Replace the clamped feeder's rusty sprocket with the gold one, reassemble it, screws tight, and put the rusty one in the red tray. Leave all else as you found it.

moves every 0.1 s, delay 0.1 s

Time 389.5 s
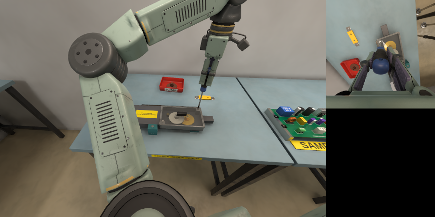C545 R545559354500600500470500405030e468530320 E483545

R501500500500444500500e500501500
R501500500500444500500e501504503
R501500500500442500500e500499500
R501500500500443500500e500499499
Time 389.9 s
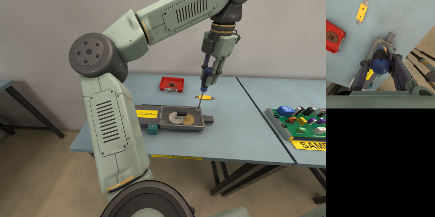C545 R546559354500600500554500416030e468530320 E483545

R501499500500443500500e501502501
R501499501500444500500e501499499
R501500501500443500500e501499500
R500500501500444500500e501501502
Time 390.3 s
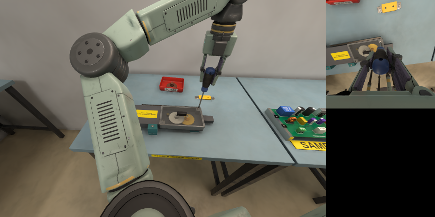C545 R546559354500600500599500487030e469529320 E483545

R500500501500442500500e500500500
R500500501500443500500e501500500
R500500501500446500500e500497498
R500501500500468500500
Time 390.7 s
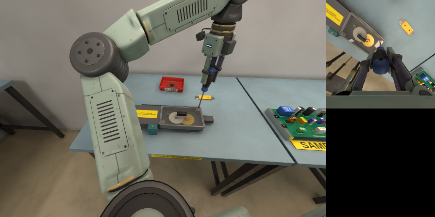C545 R546559354500600500574500568030e469530320 E483545

R500503500
hold
R500502500500500500500
hold
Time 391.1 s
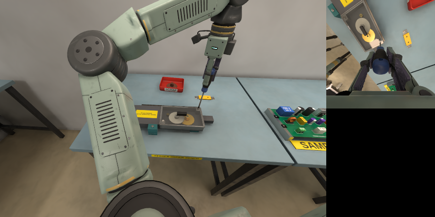C545 R546560354500600500552500586030e469529319 E483545

hold
R500502500500524500500
R500502500500549500500e502520514
R500502500499558500500
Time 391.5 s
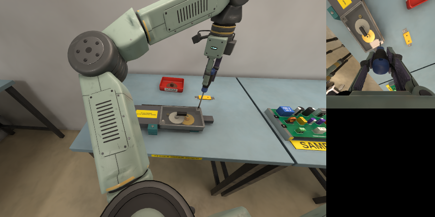C545 R546560354500600501563499578030e469530320 E483545

R500502500499558500500
R499502499500559500500e502515509
R499502499500559500500e500509505
R499502499500559500500e498502500
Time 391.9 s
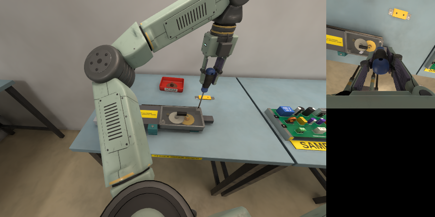C545 R546560354500600500600500503030e470538326 E483545

R499502500500560500500e499502501
R499502500500558500500e499500500
R499502500499558500500e499500500
R499502500500558500500e499501500
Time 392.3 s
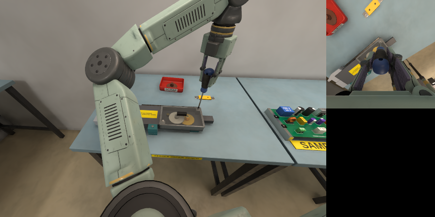C545 R546560354500600500565500424030e470538326 E483545

R499502500500559500500e498500499
R499502501499558500500e500502501
R499502501499558501500e500500500
R500502501500558501500e501501501
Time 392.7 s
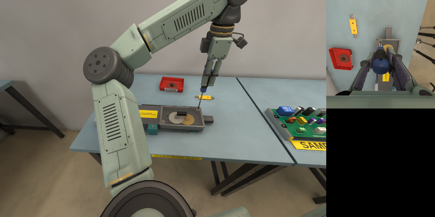C545 R545560354500600500484500401030e469538326 E483545

R500502501500559500500e500500500
R500502501500558500500e500500500
R500502501500559500500e501501501
R500502501500559501500e501499500
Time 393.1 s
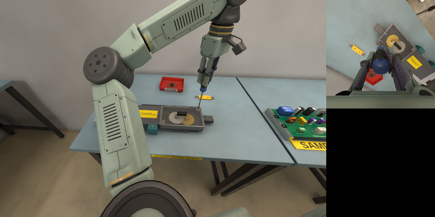C545 R545560354501600500414501448030e469538325 E483545

R501502501500558501500e502501501
R501502501500559500500e501499500
R501501501500554500500
R500500500500532500500
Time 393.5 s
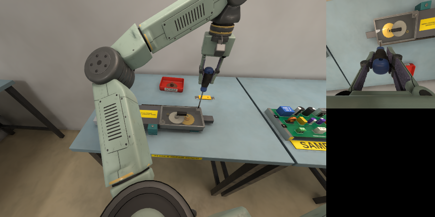C545 R546560355500600500406500534030e470538325 E483545

R500498500500505500500
R499498500500475500500e497488493
R499498499500453500500
R499499499500445500500e496485490
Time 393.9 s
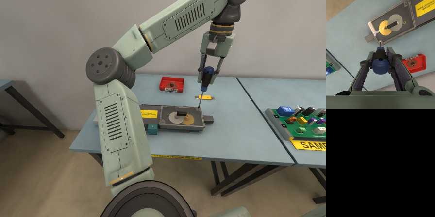C545 R546559355500600500410500544030e470538325 E483545

R500500499500443500500
R500500499500442500500
R500499499500442500500e498491493
R500499499500444500500e499500500
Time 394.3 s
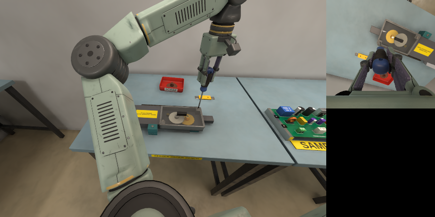C545 R545559354500600500408500460030e468530320 E483545

R500500500500443500500e499500499
R500500499500444500500e500499499
R500500499500443500500e500500500
R501500499500443500500e500500500
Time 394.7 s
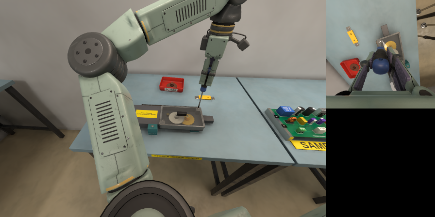C545 R545559354500600500470500404030e468530320 E483545

R501500499500444500500e501503502
R501499500500443500500e501499500
R501500501500443500500e500498499
R501500500500443500500e501502502
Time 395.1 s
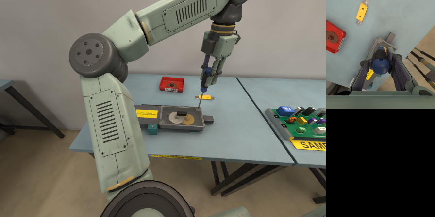C545 R546559354500600500553500415030e468530320 E483545

R501500500500443500500e501499500
R501500501500443500500e501499499
R501499501500442500500e501502501
R501500501500443500500e501501501
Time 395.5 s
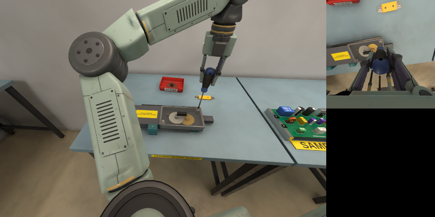C545 R546559354500600500599500486030e469529320 E483545

R500500501500443500500e500499500
R500500500500442500500e500500500
R500500501500446500500e500500500
R500501501500467500500e500504503
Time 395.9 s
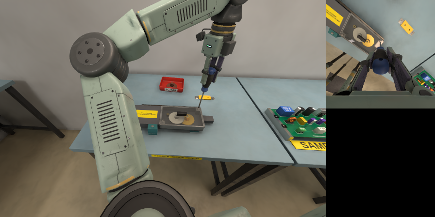C545 R546559354500600500575500567030e469530320 E483545

R500503500500489500500e500507505
hold
hold
R500502500500525500500
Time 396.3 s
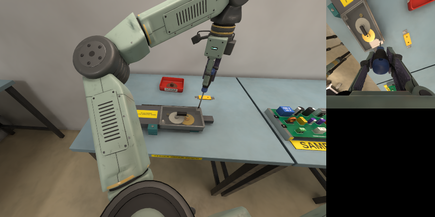C545 R546560354500600500551500586030e469531321 E483545

R500501499500549500500
R500501499500557500500e505522514
R500501499500558500500e503515509
R500501500500559500500e501507504
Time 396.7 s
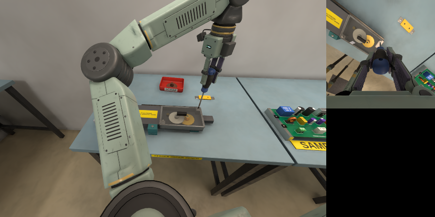C545 R546560354500600500590500544030e470537325 E483545

R499501500500557500500e498500500
R499501500500556500500e498501500
R499501499500557500500e498500499
R499501500500558500500e498499499
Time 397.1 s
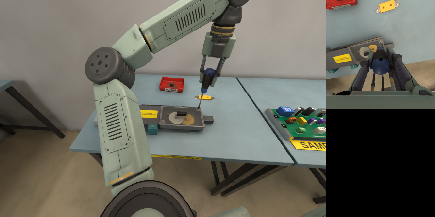C545 R546560354500600500591500459030e470539326 E483545

R499501500500557500500e499501500
R499501500500557500500e499499499
R499501500500557500500e500502501
R499501501500558500500e500500500
